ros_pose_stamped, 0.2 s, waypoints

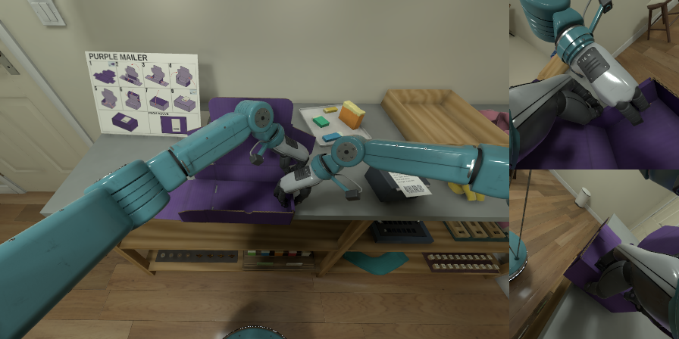R 468 -101 845, 0 2 -100, 3 100 2, 8, tips 14 35 124, 21 58 125, 4 59 125. L 534 -103 890, 1 0 -100, -8 100 0, 0, tips 13 -46 123, 21 -49 125, 3 -46 122. Base. Head 0 49. Camera 150 1 1347, 66 0 -75, 0 -100 0
right_pose: {position: {x: 0.4682, y: -0.1006, z: 0.8447}, orientation: {x: 0.017, y: 1.000, z: 0.009, w: 0.002}}
right_gripper: {position: 0.0085}
right_thumb: {thumb_x: 0.0143, thumb_y: 0.0353, thumb_z: 0.1242}
right_index: {index_x: 0.0213, index_y: 0.0584, index_z: 0.1253}
right_middle: {middle_x: 0.0040, middle_y: 0.0592, middle_z: 0.1249}
left_pose: {position: {x: 0.5335, y: -0.1030, z: 0.8895}, orientation: {x: -0.040, y: 0.999, z: -0.002, w: 0.005}}
left_gripper: {position: 0.0000}
left_thumb: {thumb_x: 0.0131, thumb_y: -0.0462, thumb_z: 0.1226}
left_index: {index_x: 0.0211, index_y: -0.0494, index_z: 0.1251}
left_middle: {middle_x: 0.0028, middle_y: -0.0460, middle_z: 0.1224}
base: {forward: 0.0000, left: 0.0000, turn_left: 0.000}
head: {pan: 0.000, tilt: 0.849}

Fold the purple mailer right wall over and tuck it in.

right_pose: {position: {x: 0.4692, y: -0.1018, z: 0.8447}, orientation: {x: 0.013, y: 1.000, z: 0.003, w: 0.002}}
right_gripper: {position: 0.0088}
right_thumb: {thumb_x: 0.0145, thumb_y: 0.0363, thumb_z: 0.1239}
right_index: {index_x: 0.0213, index_y: 0.0591, index_z: 0.1251}
right_middle: {middle_x: 0.0040, middle_y: 0.0604, middle_z: 0.1249}
left_pose: {position: {x: 0.5330, y: -0.1016, z: 0.8796}, orientation: {x: -0.039, y: 0.999, z: 0.002, w: 0.002}}
left_thumb: {thumb_x: 0.0201, thumb_y: -0.0788, thumb_z: 0.1032}
left_index: {index_x: 0.0185, index_y: -0.0251, index_z: 0.1111}
left_middle: {middle_x: 0.0048, middle_y: -0.0389, middle_z: 0.1186}
base: {forward: 0.0000, left: -0.0001, turn_left: 0.000}
